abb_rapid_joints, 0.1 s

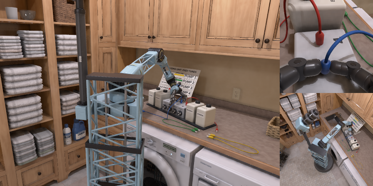R joints 19 68 0 62 -39 92 -129, 676 -391 1094, -71 -42 -57, -54 84 4, 10, tips 0 -19 157, 30 98 175, 0 15 160, -30 105 172. Torso joints 729. Base. Camera -1172 -322 1669, 95 16 -27, 18 -98 2
MoveAbsJ [18.5,68.0,-0.3,62.5,-38.6,92.2,-128.6], vmax, fine, tool0;
g_MoveTo 10.4;
Set_thumb [0.0,-19.2,157.1];
Set_index [30.3,98.5,175.4];
Set_middle [0.0,14.6,159.9];
Set_ring [-30.3,104.6,172.5];
Set_torso [728.8];
Set_base [0.0,0.0,0.0];

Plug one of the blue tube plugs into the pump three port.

MoveAbsJ [18.6,69.0,-0.2,61.9,-38.5,91.7,-128.5], vmax, fine, tool0;
g_MoveTo 0.0;
Set_thumb [0.0,-4.5,149.0];
Set_index [30.3,98.4,175.4];
Set_middle [0.0,-9.1,145.1];
Set_ring [-30.3,108.6,169.5];
